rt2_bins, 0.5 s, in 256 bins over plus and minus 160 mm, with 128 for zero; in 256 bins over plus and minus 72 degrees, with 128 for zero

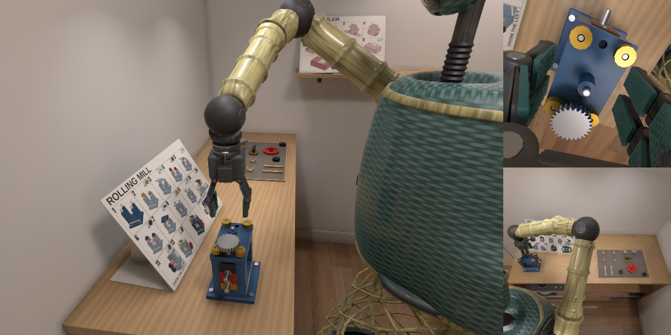R 431 303 222, 0 0 -100, -85 -53 0, 66. Base. Camera 43 771 624, 51 -74 -44, -83 -56 -1

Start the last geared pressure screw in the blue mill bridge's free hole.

0 191 35 118 128 128 150 104 128 128 128
